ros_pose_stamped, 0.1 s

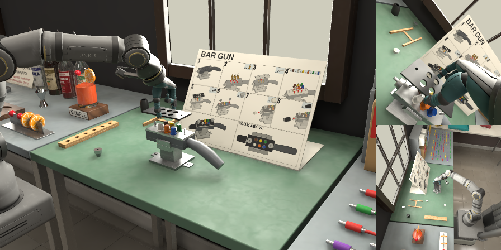R 455 -294 923, 0 -2 -100, 100 1 0, 33, tips 13 7 105, 12 68 105, 5 38 53. Base. Camera -295 -983 1284, 72 59 -37, 62 -78 -5
pose: {position: {x: 0.4550, y: -0.2945, z: 0.9233}, orientation: {x: 0.703, y: 0.711, z: -0.008, w: 0.007}}
gripper: {position: 0.0332}
thumb: {thumb_x: 0.0127, thumb_y: 0.0071, thumb_z: 0.1046}
index: {index_x: 0.0124, index_y: 0.0679, index_z: 0.1053}
middle: {middle_x: 0.0053, middle_y: 0.0379, middle_z: 0.0531}
base: {forward: 0.0000, left: 0.0000, turn_left: 0.000}

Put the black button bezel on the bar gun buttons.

pose: {position: {x: 0.4390, y: -0.3153, z: 0.9101}, orientation: {x: 0.706, y: 0.708, z: -0.004, w: 0.001}}
gripper: {position: 0.0178}
thumb: {thumb_x: 0.0137, thumb_y: 0.0264, thumb_z: 0.1025}
index: {index_x: 0.0138, index_y: 0.0501, index_z: 0.1024}
middle: {middle_x: 0.0053, middle_y: 0.0379, middle_z: 0.0530}
base: {forward: 0.0000, left: 0.0002, turn_left: 0.000}
